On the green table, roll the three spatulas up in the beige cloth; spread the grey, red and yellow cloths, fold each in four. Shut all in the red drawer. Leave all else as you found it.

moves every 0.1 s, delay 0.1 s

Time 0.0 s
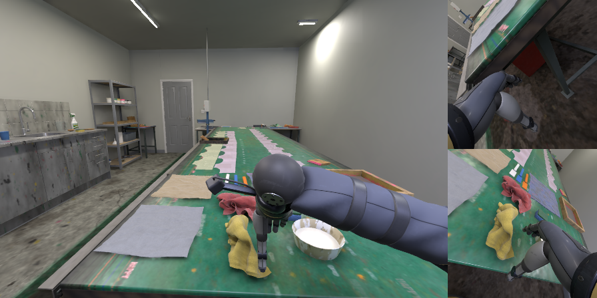C512 R521572343500600500524500597096t515488623i521606624m504606625r487607622l472604602e589546294 L421619321500600500476500403096t515512623i521394624m504394625r487393622l472396602e381616242 E514512

hold
E509504
E533515
E566530
E598544
E620554
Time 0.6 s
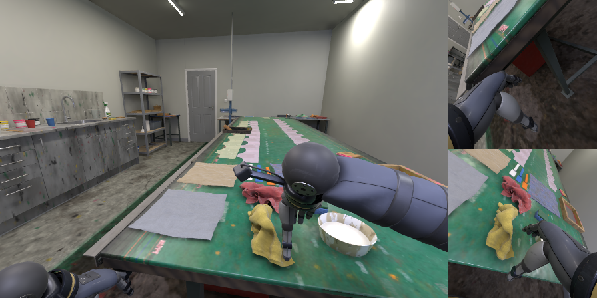C518 R546570334500600500546500589096t515488623i521606624m504606625r487607622l472604602e602544271 L444616337500600500454500411096t515512623i521394624m504394625r487393622l472396602e387614269 E527518

E629558
E622555
E601546
E568531
hold
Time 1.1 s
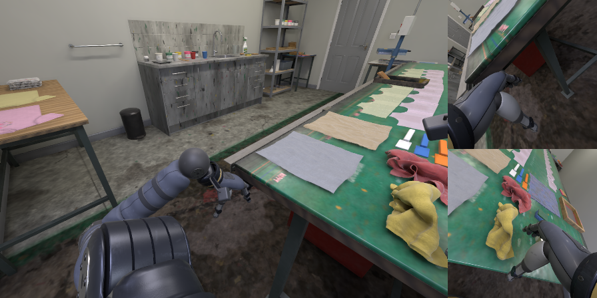C533 R596565293500600500587500550096t515488623i521606624m504606625r487607622l472604602e607539209 L511611350500600500413500451096t515512623i521394624m504394625r487393622l472396602e426609325 E560533

hold
hold
hold
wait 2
L497500500
L483500503
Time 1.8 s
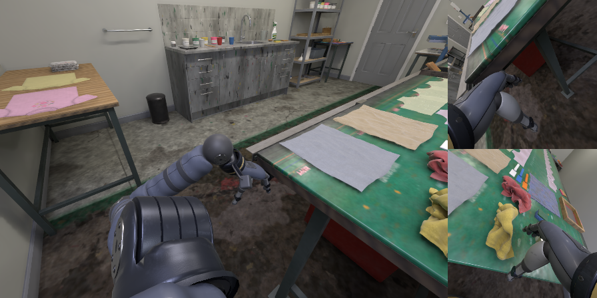C535 R600564285500600500591500542096t515488623i521606624m504606625r487607622l472604602e605538201 L521611349500600500409500458096t515512623i521394624m504394625r487393622l472396602e434608331 E565535

L468500506
L460500506
L460500505
L464500507
L470500509
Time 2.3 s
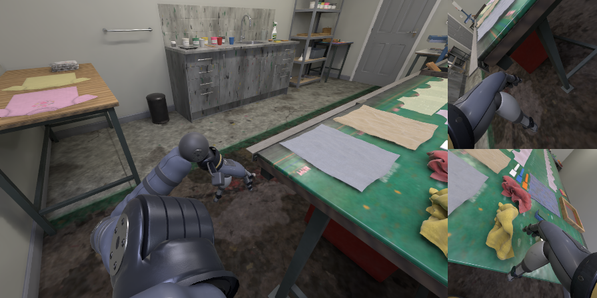C535 R600564285500600500591500542096t515488623i521606624m504606625r487607622l472604602e605538201 L503611352501600500409501458096t515512623i521394624m504394625r487393622l472396602e426613314 E565535

L483500506
L495500502
hold
hold
R500499500 L500499500
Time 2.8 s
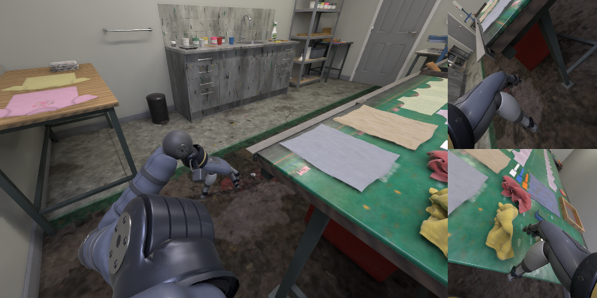C535 R600564285500600500591500542096t515488623i521606624m504606625r487607622l472604602e605538201 L496611354500600500409500458096t515512623i521394624m504394625r487393622l472396602e425613311 E565535

R500496500e500497500 L500496500e500497501
R500493500e500493500 L500493500e500493500
R500489499e500489500 L500489500e500489499
R500486499e500486500 L500486500e500486499
R500483500e500483500 L500483500e500483499
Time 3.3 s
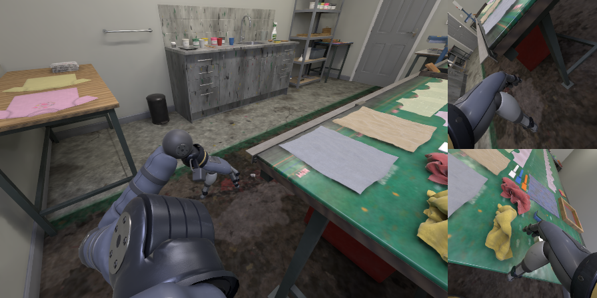C535 R600564285500600500591500542096t515488623i521606624m504606625r487607622l472604602e605538201 L496610354500600500409500458096t515512623i521394624m504394625r487393622l472396602e425613312 E565535

R500480500e500480500 L500480500e500480500
R500477500e500478500 L500477500e500478502
R500474500e499476500 L500474500e500477504
R500476500e499477500 L500476500e500478503
R500479500e500479500 L500479500e500480500
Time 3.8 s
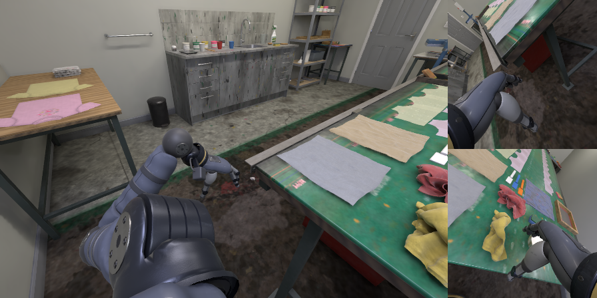C535 R600562285500600500591500542096t515488623i521606624m504606625r487607622l472604602e605536201 L496609355500600500409500458096t515512623i521394624m504394625r487393622l472396602e425612313 E565535

R500479500e500480500 L500479499e500480500
R500479500e500480500 L500479499e500480500
R500479500e500480500 L500480500e500480500
R499481500e500480500 L500481500e500480499
R499480500e500480500 L500480500e500480500
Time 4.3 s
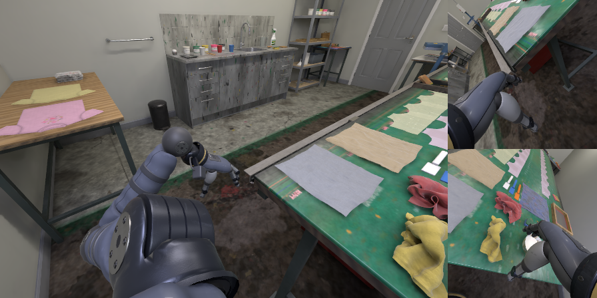C535 R600562285500600500591500542096t515488623i521606624m504606625r487607622l472604602e605537201 L496609354500600500409500458096t515512623i521394624m504394625r487393622l472396602e425613313 E565535

R500481499e500480500 L500480500e500480500
R501479499e500480499 L500479500e500480500
R500480500e500480500 L500480500e500480499
R500481500e500480500 L500481500e500480499
R500480500e500480500 L500480500e500480500
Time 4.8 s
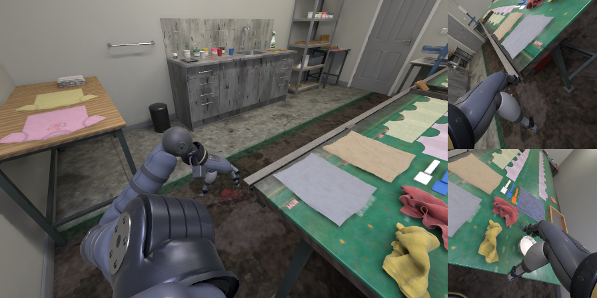C535 R600562285500600500591500542096t515488623i521606624m504606625r487607622l472604602e605537201 L496609355500600500409500458096t515512623i521394624m504394625r487393622l472396602e425613313 E565535

R500479500e500480500 L500480500e500480500
R500480500e500480500 L500480499e500480499
R500479500e500479500 L500479499e500479500
R500480500e500479500 L500479500e500479500
R500479500e500479500 L500479500e500479500
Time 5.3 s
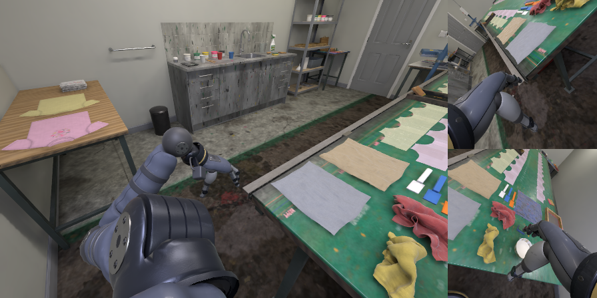C535 R600562285500600500591500542096t515488623i521606624m504606625r487607622l472604602e605537201 L496609354500600500409500458096t515512623i521394624m504394625r487393622l472396602e425613313 E565535

R500479500e500479500 L500479500e500479500
R500480499e500480500 L500480500e500480499
R500480499e500480500 L500480500e500480499
R500479500e500479500 L500480500e500479500
R500479500e500479500 L500480500e500480500
